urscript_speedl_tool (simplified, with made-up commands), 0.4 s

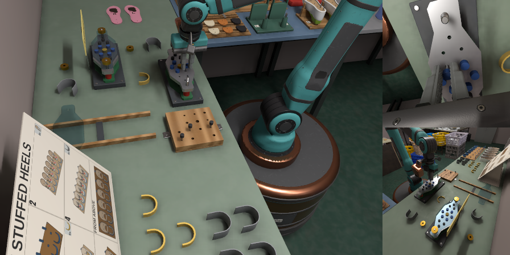R 30 654 920, -2 100 9, -97 1 -26, 14. Camera 1512, 5 72 69, 100 -7 0

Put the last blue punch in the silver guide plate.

speedl(in_tool([0.001, 0.001, 0.025, 0.00, 0.00, 0.00]), a=5)
rq_move(234)
